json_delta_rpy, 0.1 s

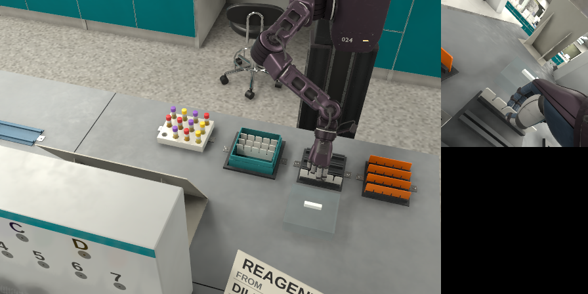R 590 -109 44, 0 0 -100, 98 -18 0, 8, tips 12 29 104, 20 50 105, 6 49 105, -8 34 55, -18 33 50. Base. Camera 1581 -300 1158, -69 -8 -72, -11 99 -1

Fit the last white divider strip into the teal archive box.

{"arm": {"grip": 0.02, "thumb": {"thumb_x": 0.0, "thumb_y": 2.5, "thumb_z": 0.1}, "index": {"index_x": 0.0, "index_y": -2.0, "index_z": 0.1}, "middle": {"middle_x": 0.0, "middle_y": -2.5, "middle_z": 0.1}}}
